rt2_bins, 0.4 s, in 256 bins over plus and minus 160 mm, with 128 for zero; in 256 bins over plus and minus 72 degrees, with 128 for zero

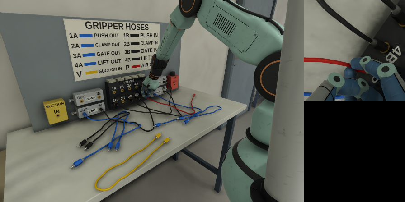R 654 -85 64, 44 2 -90, 90 1 44, 15, tips 0 28 102, 8 -3 144, -9 -3 144. Base. Camera -104 485 413, 72 -58 -37, -63 -78 -1

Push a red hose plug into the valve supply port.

0 134 128 127 128 128 128 253 128 128 127 128 127 128 127 126 128 128 128 128
